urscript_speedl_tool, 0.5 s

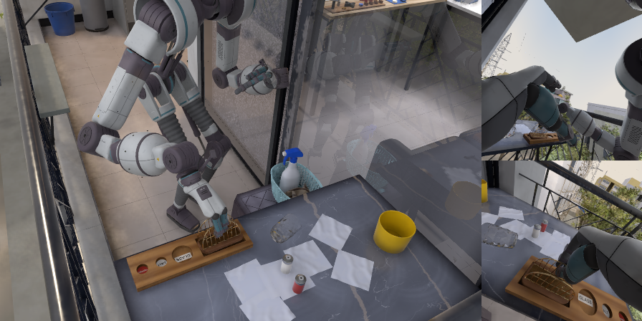R -17 952 783, 22 97 -8, 48 -18 -86, 0, tips 22 45 153, 29 63 154, 7 62 154. L 53 765 1334, -80 16 -57, -28 75 60, 119, tips 21 14 152, 30 -130 154, 6 -130 154. Base. Camera 1767, 3 65 76, 100 -5 0

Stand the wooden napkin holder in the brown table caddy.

speedl(in_tool([0.007, 0.016, 0.024, 0.16, -0.07, 0.01]), a=5) # right
rq_move(255) # right
set_thumb([0.000, 0.000, 0.000]) # right
set_index([0.000, 0.000, 0.000]) # right
set_middle([0.000, 0.000, 0.000]) # right
speedl(in_tool([0.000, 0.000, 0.000, 0.00, 0.00, 0.00]), a=5) # left
rq_move(0) # left
set_thumb([0.000, 0.000, 0.000]) # left
set_index([0.000, 0.000, 0.000]) # left
set_middle([0.000, 0.000, 0.000]) # left
set_base([0.000, 0.000, 0.000])
